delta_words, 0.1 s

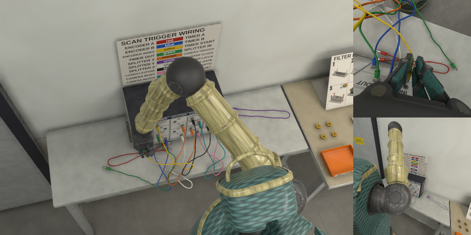R -95 1616 736, 0 100 3, -97 1 -25, 11. Base. Camera 1729, 3 87 49, 100 -3 0

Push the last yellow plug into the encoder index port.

R down 1 away 1 tipaway 0 close 11 B500500500
